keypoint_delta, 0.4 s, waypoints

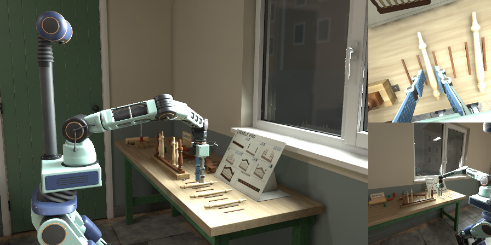R 79 546 1700, -1 100 0, 39 0 -92, 30. Base. Camera 592, 0 15 99, 100 0 0

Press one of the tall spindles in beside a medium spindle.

R498520499504500502504500502 B500500500
